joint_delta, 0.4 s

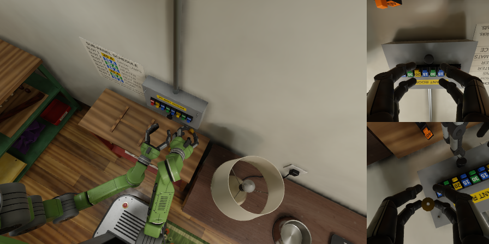R joints -10 -25 62 94 23 -93 -35, 591 -127 1110, 80 6 -60, 16 94 31, 19, tips 18 -17 147, 18 17 147, -18 18 147, -18 -18 147. L joints -38 -14 17 91 -85 -42 10, 578 2 1036, 99 -2 12, 1 100 6, 46, tips 18 31 146, 18 -31 146, -18 -31 146, -18 31 147. Torso joints 760. Base. Camera 296 -211 1972, 36 14 -92, 45 -89 4

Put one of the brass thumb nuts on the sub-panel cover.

R490533480493472517335500t500500500i500500500m500485494r500516494 L500500500500500500500499t500500500i500499500m500500500r500500500
